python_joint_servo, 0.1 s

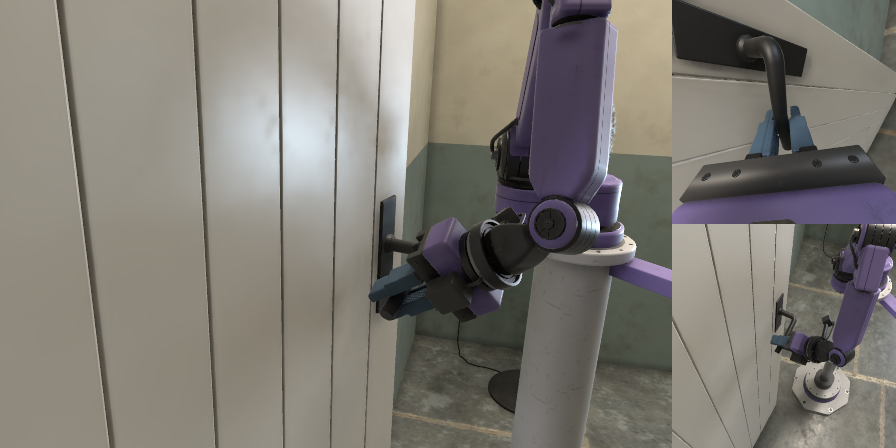R joints -1 -47 33 128 -55 65 45, 399 59 983, 32 -76 -57, -59 31 -74, 20. Camera 745 538 1251, -47 -83 -29, -87 49 2
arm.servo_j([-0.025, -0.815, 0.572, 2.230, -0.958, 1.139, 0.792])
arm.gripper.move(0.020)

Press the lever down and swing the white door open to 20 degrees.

arm.servo_j([-0.072, -0.852, 0.526, 2.224, -0.918, 1.159, 0.923])
arm.gripper.move(0.000)
